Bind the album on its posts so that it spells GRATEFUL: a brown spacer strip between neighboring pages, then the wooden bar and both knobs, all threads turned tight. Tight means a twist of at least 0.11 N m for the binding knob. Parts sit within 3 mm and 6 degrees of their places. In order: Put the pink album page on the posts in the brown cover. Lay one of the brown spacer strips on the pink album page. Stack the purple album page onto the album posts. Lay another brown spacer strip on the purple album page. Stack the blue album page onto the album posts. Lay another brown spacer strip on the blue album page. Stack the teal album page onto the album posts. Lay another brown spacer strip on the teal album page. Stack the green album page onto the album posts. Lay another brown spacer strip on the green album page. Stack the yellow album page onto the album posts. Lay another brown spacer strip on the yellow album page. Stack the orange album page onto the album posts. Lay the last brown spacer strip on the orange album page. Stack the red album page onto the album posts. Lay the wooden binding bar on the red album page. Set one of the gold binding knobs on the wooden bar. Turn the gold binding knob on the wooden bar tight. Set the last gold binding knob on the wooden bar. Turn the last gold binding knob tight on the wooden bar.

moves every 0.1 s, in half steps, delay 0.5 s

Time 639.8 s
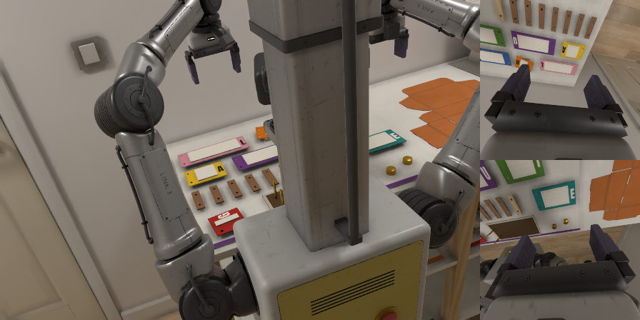C532 R578606510500600500595500530094e629593456 L473590489500600500405500470094e439573421

hold
L495508503
L490520510500504500500e477514514
L478538520500516500500e461526526
L464560532500536500500e452532528
L454576541500552500500e448538529
L453582545500560500500e447544533
L453584545500564500500e449548536
L451584544500564500500e453552534
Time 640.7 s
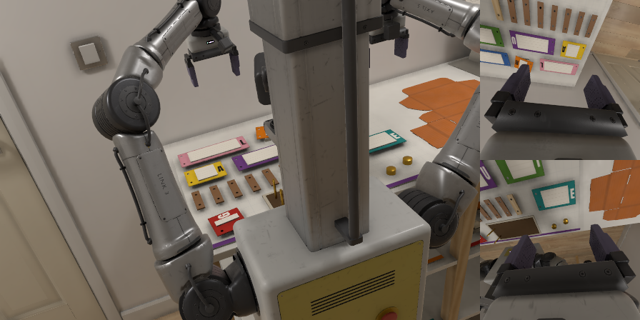C532 R578606510500600500595500530094e629593456 L470595491500600500403500475094e434576423

L451584544500564500500e458554531
L451584544500566500500e462554532
L451584544500566500500e464556530
L453584545502566500500e468558529
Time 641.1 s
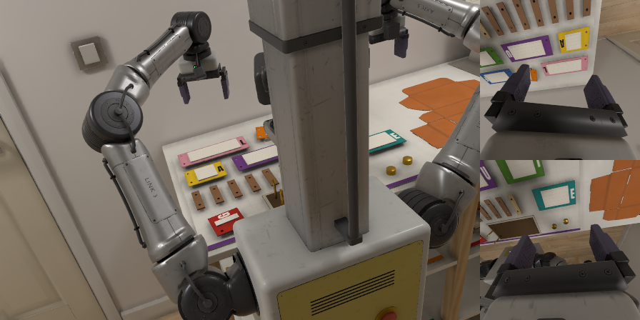C532 R578606510500600500595500530094e629593456 L460612500500600500402500519094e423586431

L451584544502564500500e473558528
L451584544500564500500e477558528
L454580541500556500500e483554527
L461570538500540500500
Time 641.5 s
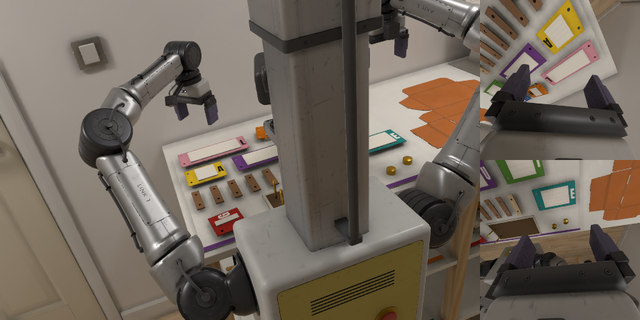C532 R578606510500600500595500530094e629593456 L449631510500600500423500564094e414598438

L469552527500524500500
L481534517502510500500
L490520510
L497514504
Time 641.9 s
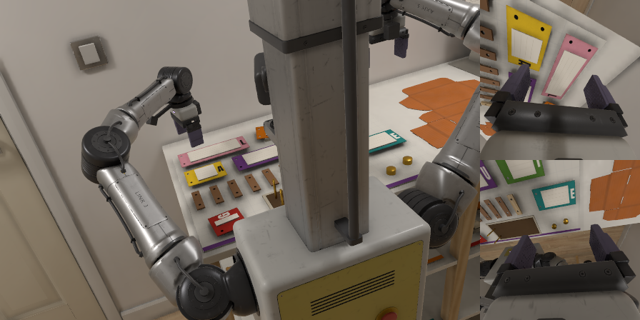C532 R578606511500600500595500530094e629593456 L439650520500600500460500592094e409611444

L500508500
L500504500
L500502500
hold
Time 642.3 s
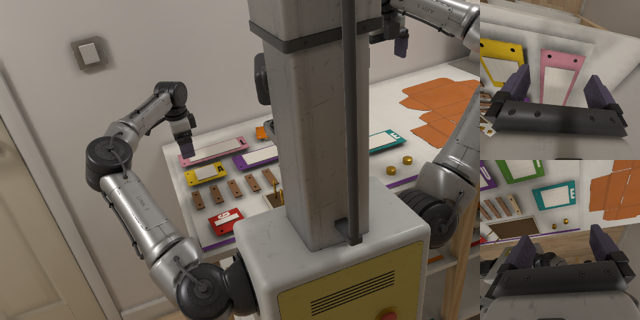C532 R578606510500600500595500530094e629593456 L434658524500600500471500596094e407617447

hold
L514514502
L524528504
L520534504
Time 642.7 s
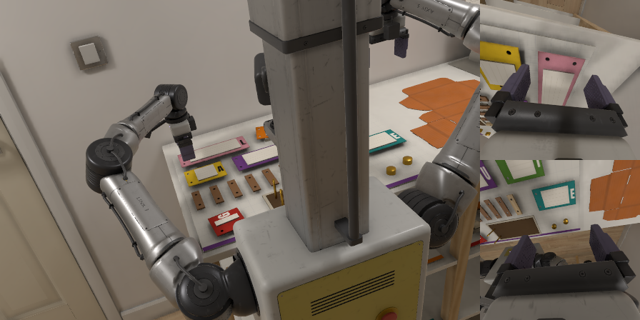C532 R578606510500600500595500530094e629593456 L433660524500600500470500596094e407617447

L510530502e503506507
L502518500
L500504500
hold
L500500500500500500480
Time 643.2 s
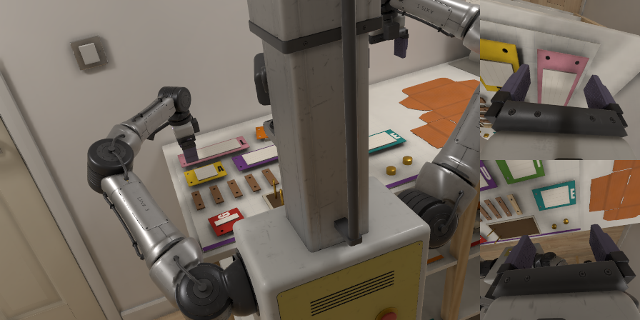C532 R578606511500600500595500530094e629593456 L437663525500600500470500596094e408619448

hold
hold
hold
hold
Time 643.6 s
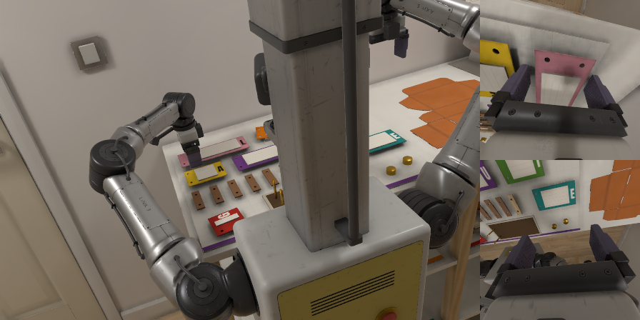C532 R578606511500600500595500530094e629593456 L437667525500600500470500596094e408619448

hold
hold
hold
L500500500500500500492
hold
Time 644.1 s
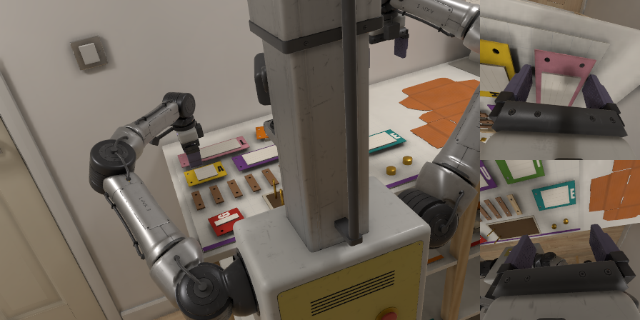C532 R578606510500600500595500530094e629593456 L437667525500600500470500596080e408619448

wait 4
L502486500
L505472497
L521468483
L539474466
L558476449e497468481
L574480438e501466482
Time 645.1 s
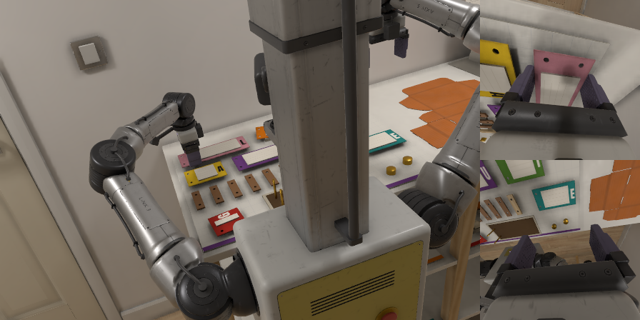C532 R578606510500600500595500530094e629593456 L438665525500600500470500595079e408619448

L581482433e505468483
L579484433e509470485
L579484433e512470488
L581482433e518470493
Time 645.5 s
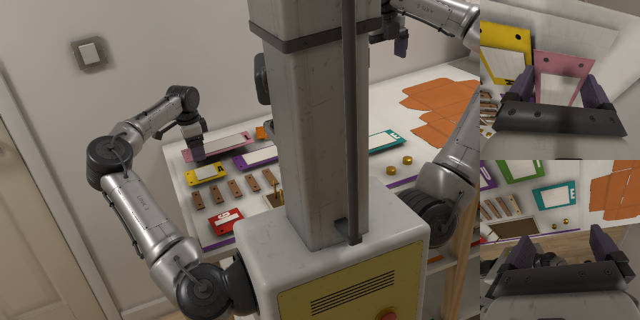C532 R578606511500600500595500530094e629593456 L445660518500600501470499595079e408614445

L581482433e523468494
L579484435e527468495
L579482435e533468496
L576482436e535470498
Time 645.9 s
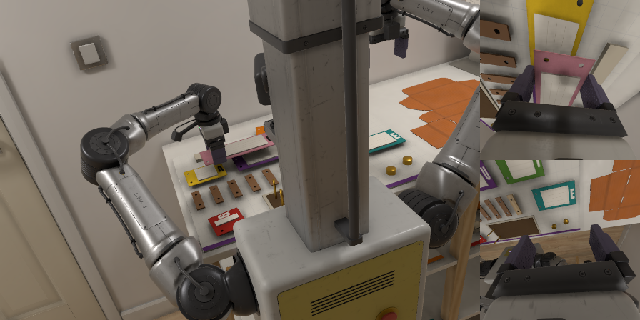C532 R578606511500600500595500530094e629593456 L463656504500600501470499595079e410607442

L564486446e533476500
L548490460e527480499
L531494473
L519496485
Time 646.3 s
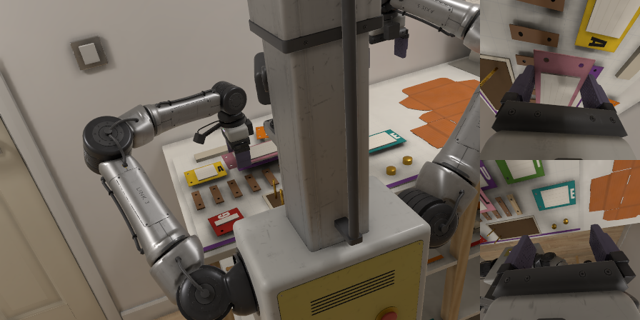C532 R578606511500600500595500530094e629593456 L483651487500600501470499595079e416600440

L507502493
L502504498
L500506502
hold
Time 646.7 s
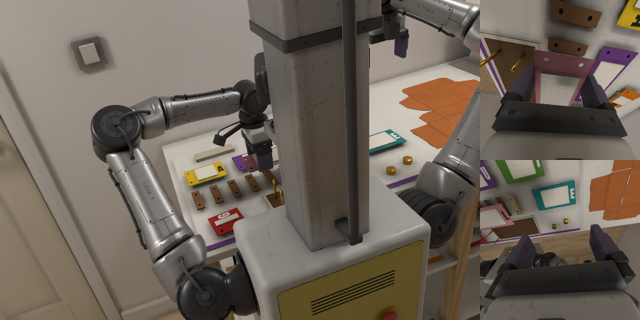C532 R578606510500600500595500530094e629593456 L492650480500600501470499595079e421595440

L500502500
L500502500
hold
hold
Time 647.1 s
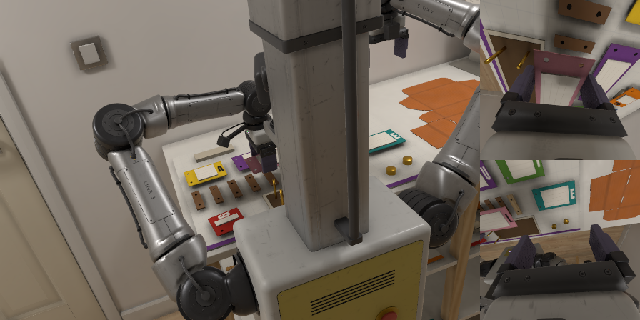C532 R578606510500600500595500530094e629593456 L493650479500600500470500595079e422595441

L500500500
hold
hold
L508500487
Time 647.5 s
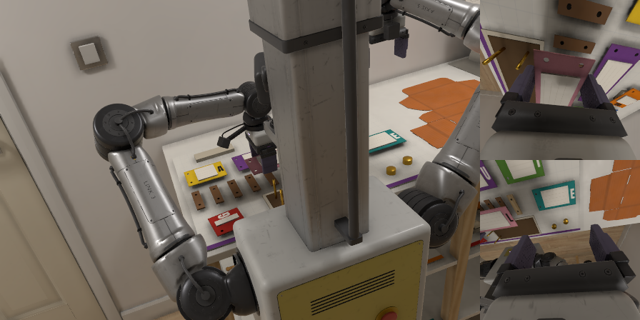C532 R578606511500600500595500530094e629593456 L493651479500600500470500596079e422595441

L520500469
L538498446e520478489
L549498428498502500500e531472487
L547500429e530474489
L538500444
L525498462
L514500478
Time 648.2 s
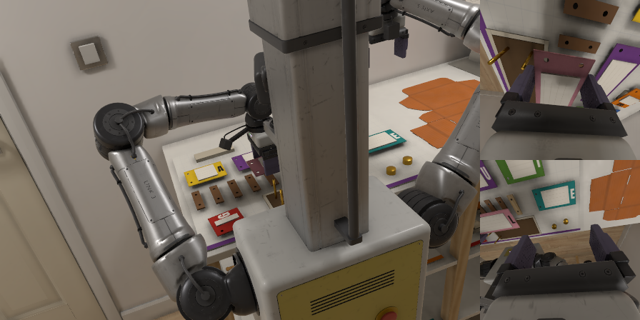C532 R578606511500600500595500530094e629593456 L496651475500600500470500595079e424593440

L506504491
L502508498
hold
L500504500
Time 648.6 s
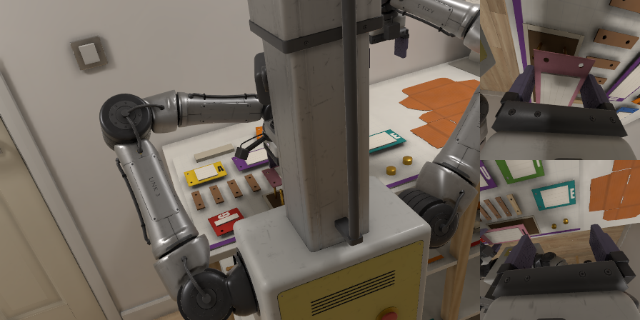C532 R578606510500600500595500530094e629593456 L506651461500600500471500596079e430588438

L500506500
L500510500
L500512500
L500514500
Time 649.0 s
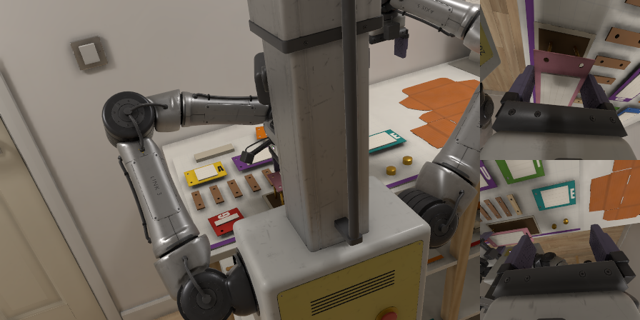C532 R578606510500600500595500530094e629593456 L507652459500600499471500596079e430588438

L500528500
L500544500e508508512
L500550500
L500548500
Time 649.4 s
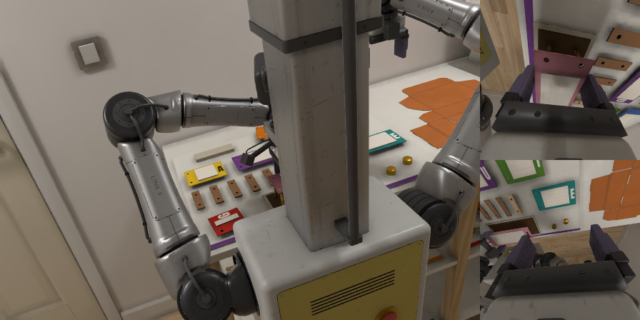C532 R578606510500600500595500530094e629593456 L507653459500600500471500596079e430589439

L500536500
L500522500
L500510500
hold
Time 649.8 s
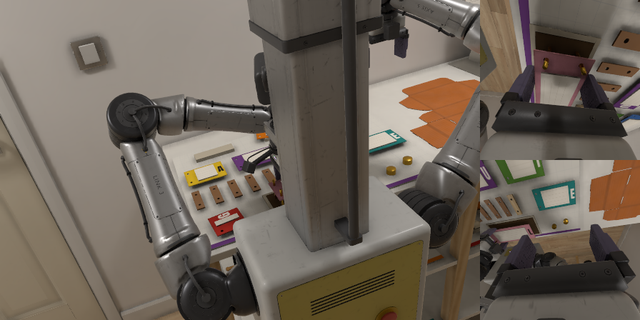C532 R578606511500600500595500530094e629593456 L507661459500600499471500596079e432591442

hold
L500500500500500500515
hold
hold
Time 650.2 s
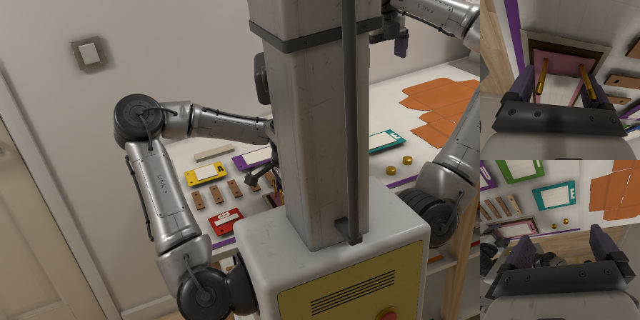C532 R578606511500600500595500530094e629593456 L507668459500600500471500596079e432593444

hold
hold
hold
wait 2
L500492500
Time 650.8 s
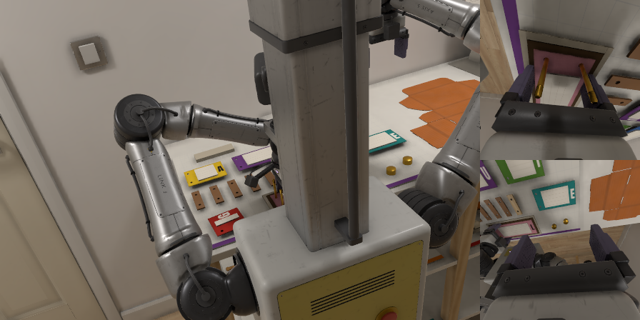C532 R578606510500600500595500530094e629593456 L507668459500600500471500596088e432593444

L500476500
L500452502e493482481
L497426506e491476472
L490426523e484486477
L479448547e481502493
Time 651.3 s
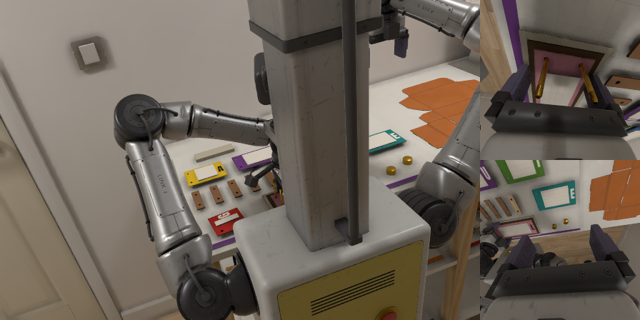C532 R578606511500600500595500530094e629593456 L507667459500600500471500596094e432593444

L469474572e480518509
L460492590e480528519
L460512588e486532524
L469534572e491532525
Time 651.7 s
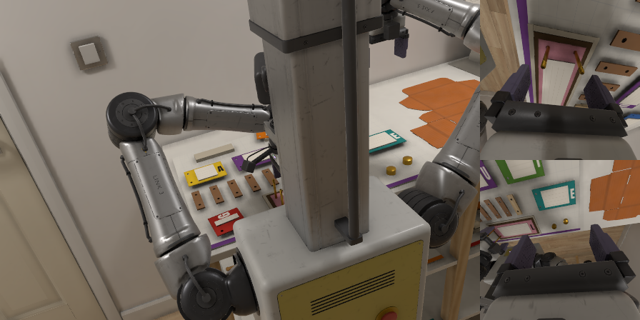C532 R578606510500600500595500530094e629593456 L506654461500600500471500596094e430589439

L479544547
L490538523
L497526508
L500518502
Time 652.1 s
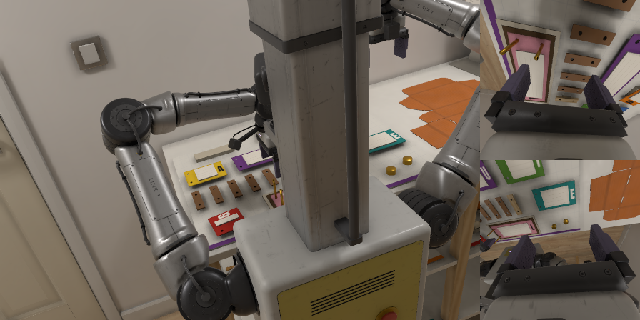C532 R578606511500600500595500530094e629593456 L498651479500600499471501596094e426595442

L502510500
L502506498
hold
hold
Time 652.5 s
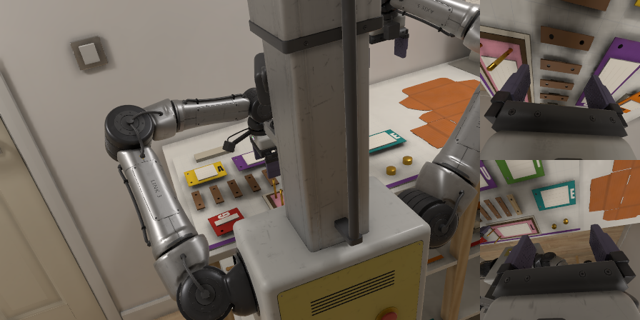C532 R578606511500600500595500530094e629593456 L495659485500600500471500596094e425600446

hold
L500514500500498500500
L500530500
L500532500
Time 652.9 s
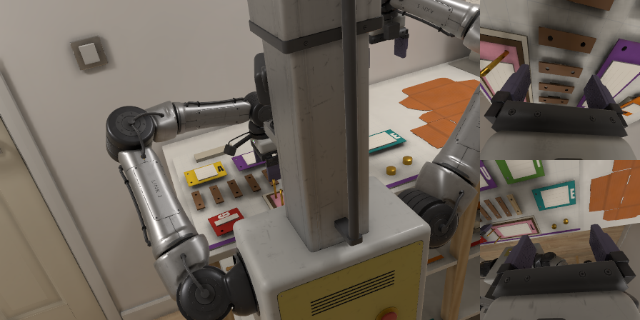C532 R578606510500600500595500530094e629593456 L495661485500600500471500596094e425600447

L502526500
L500516500
Le502496498
hold
L500498500500500500479
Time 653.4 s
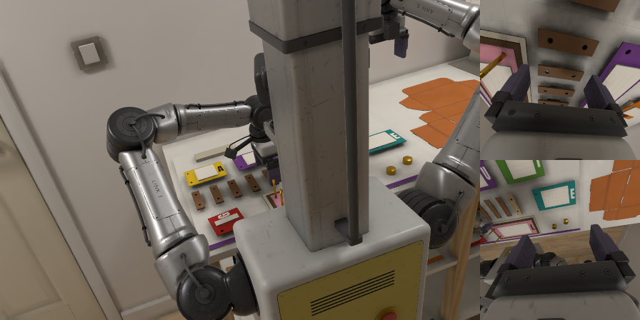C532 R578606511500600500595500530094e629593456 L495665485500600500470500596094e425602448

hold
hold
hold
hold
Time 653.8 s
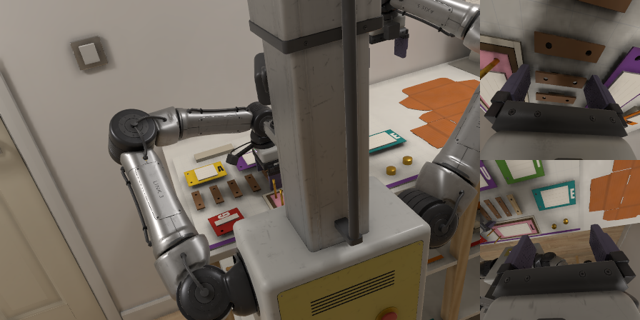C532 R578606511500600500595500530094e629593456 L495668485500600500470500595094e425602448

hold
L500498500
L500486500
L500468500500500500490
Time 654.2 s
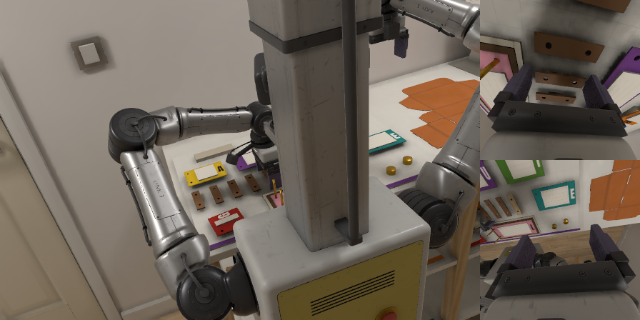C532 R578606511500600500595500530094e629593456 L495667485500600500470500595080e425602448

L500442498
L502426490e502468476
L504436466e499464469
L509458441e494468466
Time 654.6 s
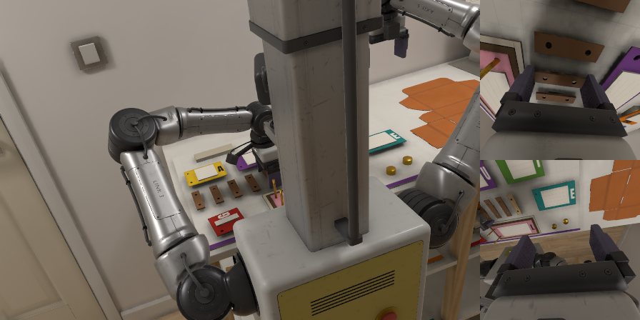C532 R578606511500600500595500530094e629593456 L495666485500600500470500595079e425602448

L511480417e490472466
L511494404e490472466
L511500415e493476470
L510500435e496482479
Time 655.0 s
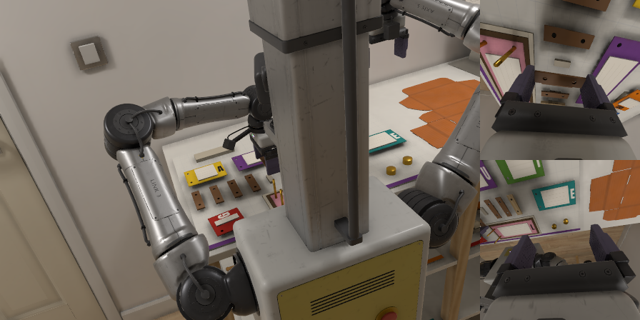C532 R578606511500600500595500530094e629593456 L496653482500600500470500595079e425596443

L506502456
L503502474
L502504488
L500504498
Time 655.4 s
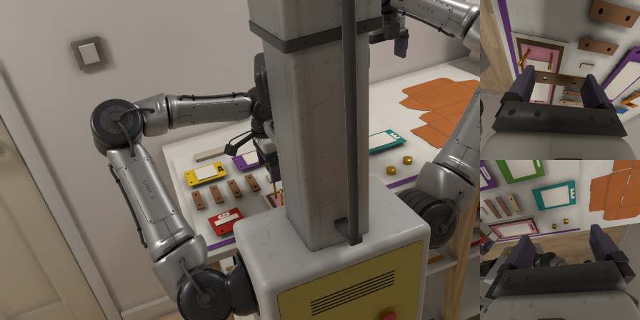C532 R578606510500600500595500530094e629593456 L499650463500600500470500595079e423590436

L500506500
L500504500
L500504500
hold
